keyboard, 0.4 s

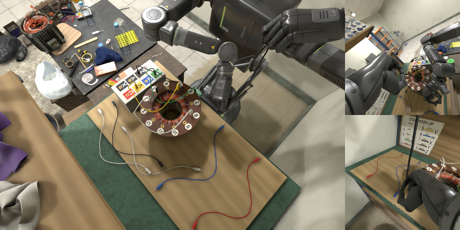R 215 675 297, 36 88 -31, -54 -7 -84, 1, tips 18 34 107, 18 56 109, 7 43 67, -10 40 59, -21 40 54. L 228 349 316, -34 94 8, 91 35 -21, 0, tips 18 -39 107, 19 -51 108, 7 -45 63, -10 -43 56, -22 -42 51. Base. Camera 832, -2 93 37, 100 2 0

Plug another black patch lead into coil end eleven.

R> a9 r49 s3 i1 j1 x1 middle 0 0 -3 little 0 1 -1 L> a23 f9 s20 i3 q6
